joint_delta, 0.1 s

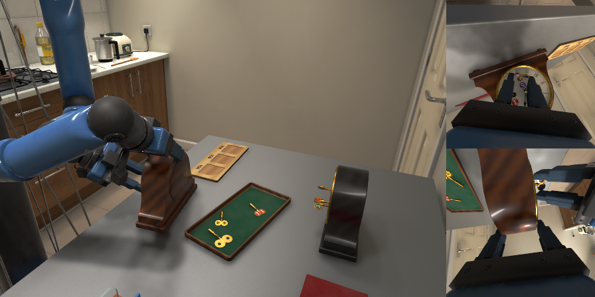R joints -17 17 98 50 -100 -65, 484 81 156, -10 76 -64, -99 -13 0, 65. L joints -52 -6 109 -54 -94 36, 427 65 72, 68 45 -58, -11 84 53, 29. Torso joints 717. Base. Camera 892 -471 493, -38 82 -44, 91 42 0

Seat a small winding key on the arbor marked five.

R500499497499502497492 L507504494499507497490 B500500500
